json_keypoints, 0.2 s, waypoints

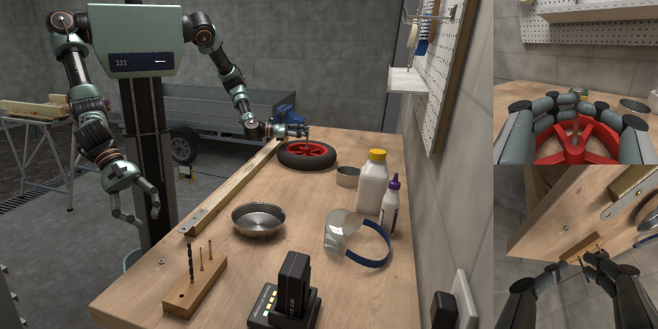R 726 -88 994, 63 36 -69, -20 93 30, 21, tips 0 -20 145, 12 19 146, -12 18 147. L 336 601 1009, 50 87 0, 87 -50 1, 0, tips 0 11 129, 12 -7 130, -12 -7 130. Camera 1409 -112 1390, -86 35 -38, 38 93 0
{"right": {"points": [651.3, -131.2, 1076.9, 730.4, -107.7, 987.4, 722.4, -69.1, 999.9], "thumb": [0.0, -19.8, 145.5], "index": [11.5, 18.9, 146.3], "middle": [-11.5, 18.3, 146.6]}, "left": {"points": [276.4, 496.9, 1010.0, 344.9, 595.8, 1009.5, 327.2, 606.0, 1009.4], "thumb": [0.0, 10.7, 128.9], "index": [11.5, -6.9, 130.5], "middle": [-11.5, -6.8, 130.4]}}

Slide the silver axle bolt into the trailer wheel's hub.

{"right": {"points": [651.3, -131.1, 1076.9, 730.4, -107.4, 987.5, 722.4, -69.3, 999.8], "thumb": [0.0, -20.3, 145.1], "index": [11.5, 19.2, 146.2], "middle": [-11.5, 18.6, 146.7]}, "left": {"points": [275.8, 496.2, 998.8, 344.4, 595.2, 998.1, 326.7, 605.3, 998.0], "thumb": [0.0, -3.3, 119.0], "index": [11.5, 5.7, 121.1], "middle": [-11.5, 5.4, 121.8]}}
